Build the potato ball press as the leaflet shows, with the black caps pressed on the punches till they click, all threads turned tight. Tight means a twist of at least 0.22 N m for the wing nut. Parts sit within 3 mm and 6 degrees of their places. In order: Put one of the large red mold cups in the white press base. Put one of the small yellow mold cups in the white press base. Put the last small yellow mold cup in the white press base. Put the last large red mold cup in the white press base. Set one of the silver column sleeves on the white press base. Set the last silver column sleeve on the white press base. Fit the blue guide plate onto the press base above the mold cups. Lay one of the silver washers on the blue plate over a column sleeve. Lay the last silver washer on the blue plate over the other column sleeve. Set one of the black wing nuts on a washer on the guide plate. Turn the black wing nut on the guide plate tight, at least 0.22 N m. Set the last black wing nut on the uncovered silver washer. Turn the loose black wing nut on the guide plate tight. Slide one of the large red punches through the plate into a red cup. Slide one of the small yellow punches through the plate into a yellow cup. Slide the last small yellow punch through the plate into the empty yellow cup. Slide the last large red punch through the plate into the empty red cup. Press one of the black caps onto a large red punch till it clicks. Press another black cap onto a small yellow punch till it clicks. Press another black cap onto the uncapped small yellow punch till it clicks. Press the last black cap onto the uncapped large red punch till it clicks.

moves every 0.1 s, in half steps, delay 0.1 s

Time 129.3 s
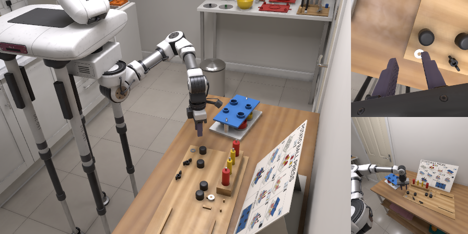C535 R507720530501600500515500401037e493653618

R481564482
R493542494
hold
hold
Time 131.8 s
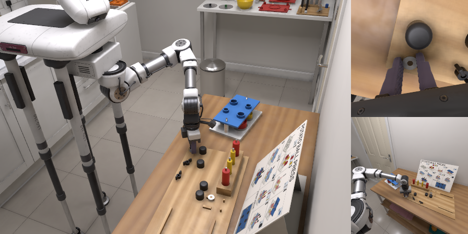C535 R503736527501600499515499401021e496659616

R500468500
R505440505
R512414513
R523400525
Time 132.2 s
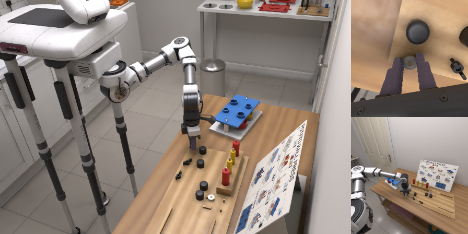C535 R504727528501600499515499401021e493653618

R535404538e467470530
R548416553e467482534
R561434563e468492536
R571450572
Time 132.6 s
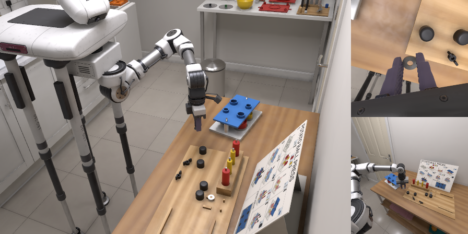C535 R512707537501600499515499401021e485649626

R574466578
R575480581
R577492581
R579500581
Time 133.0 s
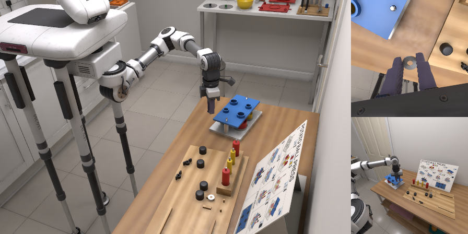C535 R528700554501600499515499401021e480650632

R579504581
R579506583
R577506583
R577508581
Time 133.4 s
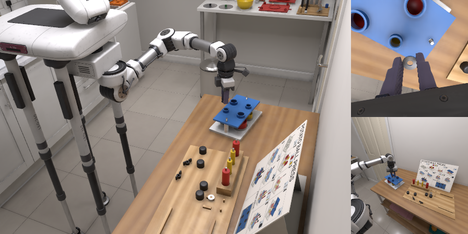C535 R545701572501600499515499401021e480654635

R577508581
R579510581
R578516579
R566524565
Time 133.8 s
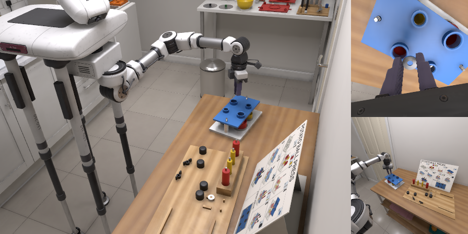C535 R562703590500600499515499401021e483657632

R544530544
R524526521
R509514508
R502502500
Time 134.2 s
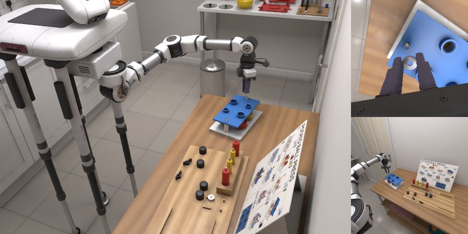C535 R570708598501600500515499401021e486660631

hold
hold
hold
R508512502
R513522505500500502500
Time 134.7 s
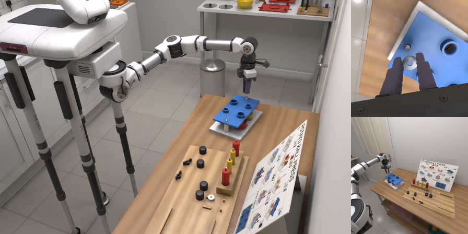C535 R571708598501600500515500401021e486661631

R513526505
R508522502
R504518501
R502514500
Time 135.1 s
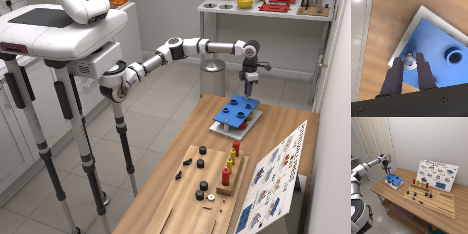C535 R573713599500600500515500401021e488663630

R500514500
R500514500
R500508500
hold
